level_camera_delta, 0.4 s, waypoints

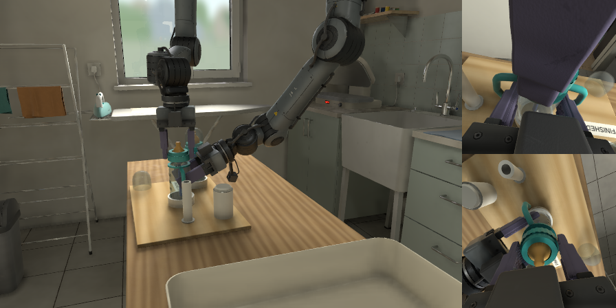R -141 225 854, 0 100 0, -100 0 -7, 57. L -141 293 855, -86 43 -29, -32 0 95, 57. Base. Camera 375, 0 26 97, 100 1 0

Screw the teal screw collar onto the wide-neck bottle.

R500507500500555500494 L500500500500500500489
